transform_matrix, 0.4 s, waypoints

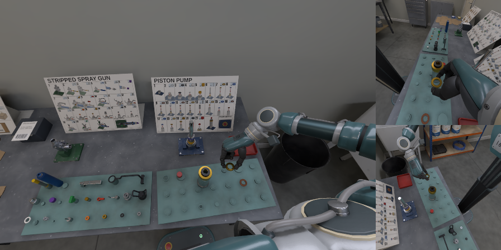R 306 -237 179, -47 18 -86, 37 93 -1, 16, tips 15 25 125, 15 68 126, 7 44 69, -10 41 61, -22 40 56. Base. Head -15 55. Camera 121 -25 783, 55 -15 -82, -26 -97 0
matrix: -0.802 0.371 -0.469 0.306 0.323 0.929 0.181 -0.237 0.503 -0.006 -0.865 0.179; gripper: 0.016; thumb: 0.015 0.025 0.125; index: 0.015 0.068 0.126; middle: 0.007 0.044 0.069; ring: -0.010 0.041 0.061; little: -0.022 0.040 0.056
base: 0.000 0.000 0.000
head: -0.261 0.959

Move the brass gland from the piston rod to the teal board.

matrix: -0.800 0.370 -0.473 0.280 0.326 0.929 0.176 -0.250 0.504 -0.014 -0.864 0.089; gripper: 0.001; thumb: 0.015 0.029 0.124; index: 0.015 0.063 0.125; middle: 0.006 0.044 0.069; little: -0.021 0.039 0.056
head: -0.260 0.959
